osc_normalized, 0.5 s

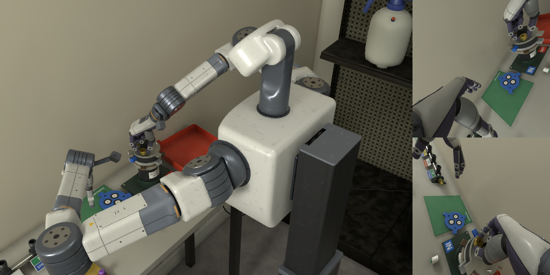R 546 3 177, 0 0 -100, 82 57 0, 8, tips 15 30 124, 16 63 125, 6 44 70, -10 40 63, -21 39 57. L 520 263 190, 0 0 -100, -91 41 0, 96, tips 15 12 123, 21 -106 124, 4 -106 125, -13 -107 122, -28 -104 102. Base. Camera -473 859 1227, 52 -60 -61, -76 -65 -1

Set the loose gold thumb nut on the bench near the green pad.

[-0.001, -0.001, 0.017, -0.004, 0.001, 0.487, 1.00, 0.000, 0.000, 0.000, 0.000, 0.000, 0.000, 0.001, 0.001, -0.026, 0.001, -0.001, -0.016, -0.003, 0.002, -0.016, 0.000, 0.000, 0.000, 0.000, 0.000, 0.000, -1.00, 0.000, 0.000, 0.000, 0.000, 0.000, 0.000, 0.000, 0.000, 0.000, 0.000, 0.000, 0.000, 0.000, 0.000, 0.000, 0.000, 0.000, 0.000]
